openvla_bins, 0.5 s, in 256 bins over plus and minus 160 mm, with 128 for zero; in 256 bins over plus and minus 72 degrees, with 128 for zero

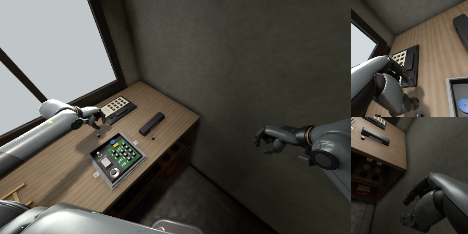R 322 109 502, 0 67 75, -40 -68 61, 7, tips 17 30 124, 25 63 125, 6 44 75, -13 40 67. L -385 35 698, 1 66 75, -19 74 -65, 11, tips 17 -27 124, 25 -66 125, 6 -44 75, -13 -40 67. Base. Head 11 48. Camera 642, 0 -67 -75

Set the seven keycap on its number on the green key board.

128 128 128 128 128 128 20 128 128 128 128 128 128 128 128 128 128 128 128 52 104 153 128 81 75 29 128 128 128 128 128 128 128 128 128 128 128 128 128 128 128 128 128
